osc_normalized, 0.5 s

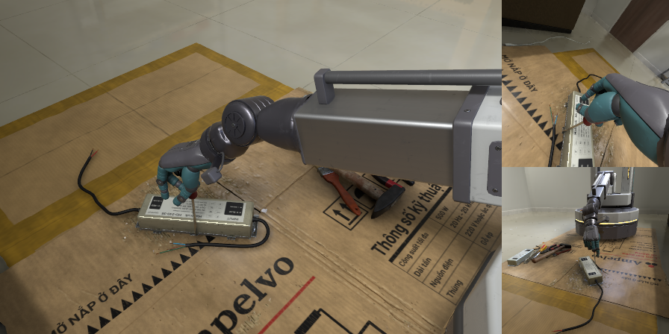R 759 167 120, 4 13 -99, 95 30 8, 0, tips 24 50 121, 21 77 123, 5 44 103, -10 30 93, -17 31 59. Camera 326 434 655, 51 -53 -68, -72 -69 0

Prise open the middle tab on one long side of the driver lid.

[0.026, -0.034, -0.003, -0.022, 0.010, -0.505, 1.00, -0.007, -0.004, 0.005, 0.000, 0.000, 0.000, 0.000, 0.000, 0.000, 0.015, -0.006, -0.024, 0.000, 0.000, 0.000]
